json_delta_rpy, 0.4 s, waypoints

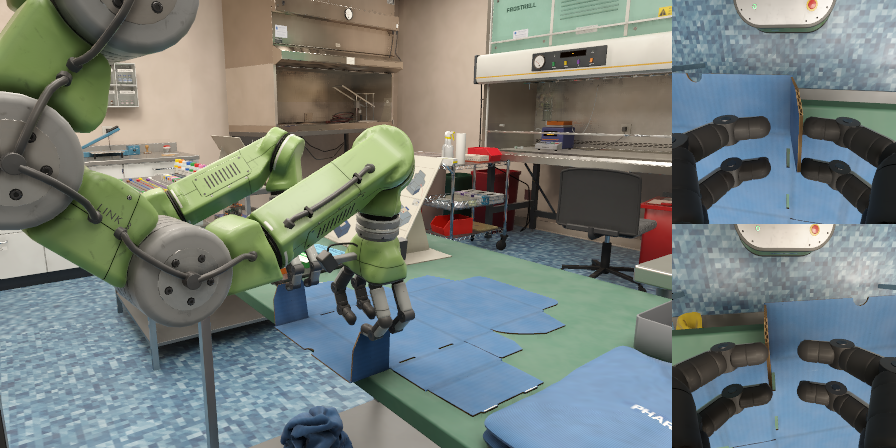R 403 -119 71, 1 15 -99, -1 99 15, 20, tips 18 -18 127, 18 18 129, -18 18 129, -18 -18 127. L 405 112 63, 0 -15 -99, 1 99 -15, 23, tips 18 21 129, 18 -18 128, -18 -18 128, -18 21 128. Base. Camera -12 -693 383, 52 83 -21, 84 -54 -1

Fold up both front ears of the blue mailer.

{"right": {"position": {"x": -1.7, "y": 40.9, "z": -23.2}, "rotation": {"roll": 6.0, "pitch": 0.6, "yaw": -0.4}, "grip": 0.23, "thumb": {"thumb_x": 0.0, "thumb_y": -4.0, "thumb_z": 4.1}, "index": {"index_x": 0.0, "index_y": 3.3, "index_z": 2.2}, "middle": {"middle_x": 0.0, "middle_y": 3.3, "middle_z": 2.2}, "ring": {"ring_x": 0.0, "ring_y": -3.6, "ring_z": 3.9}}, "left": {"position": {"x": 2.3, "y": -41.0, "z": -18.4}, "rotation": {"roll": -5.7, "pitch": -0.3, "yaw": -0.5}, "grip": 0.26, "thumb": {"thumb_x": 0.0, "thumb_y": 3.0, "thumb_z": 1.0}, "index": {"index_x": 0.0, "index_y": -7.0, "index_z": 2.0}, "middle": {"middle_x": 0.0, "middle_y": -7.0, "middle_z": 2.0}, "ring": {"ring_x": 0.0, "ring_y": 5.6, "ring_z": 3.4}}, "base": {"forward": 0.2, "left": -0.1, "turn_left": 0.0}}
